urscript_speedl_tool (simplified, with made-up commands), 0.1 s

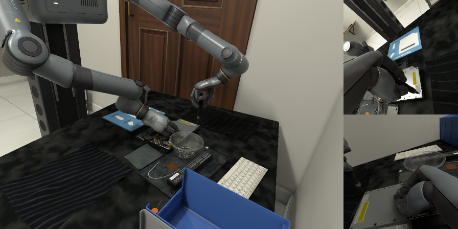R 40 427 750, 64 63 45, 58 -1 -81, 0, tips 17 38 122, 24 50 125, 6 44 71, -13 40 63. L 150 340 816, -6 100 -5, 98 5 -20, 8, tips 16 -34 123, 24 -57 124, 6 -59 124, -14 -43 56. Base. Camera 960, 3 44 90, 100 -7 0

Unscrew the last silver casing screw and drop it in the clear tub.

right: speedl(in_tool([0.000, 0.000, 0.000, 0.00, 0.00, 0.00]), a=5)
right: rq_move(255)
right: set_thumb([0.000, 0.000, 0.000])
right: set_index([0.000, 0.000, 0.000])
right: set_middle([0.000, 0.000, 0.000])
right: set_ring([0.000, 0.000, 0.000])
left: speedl(in_tool([0.000, 0.002, -0.007, 0.00, 0.00, 0.00]), a=5)
left: rq_move(255)
left: set_thumb([0.000, 0.000, 0.000])
left: set_index([0.000, 0.000, 0.000])
left: set_middle([0.000, 0.000, 0.000])
left: set_ring([0.000, 0.000, 0.000])
set_base([0.000, 0.000, 0.00])
